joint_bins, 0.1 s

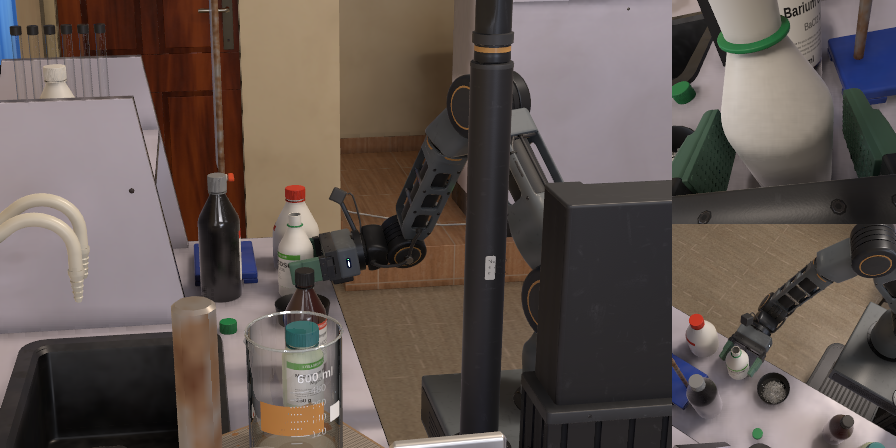R joints -28 31 119 110 68 28, 408 369 56, 1 99 -16, 100 0 1, 79. Torso joints 447. Camera -1371 528 721, 94 -12 -32, -13 -99 -1

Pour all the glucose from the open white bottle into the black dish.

134 121 133 122 130 131 214 128
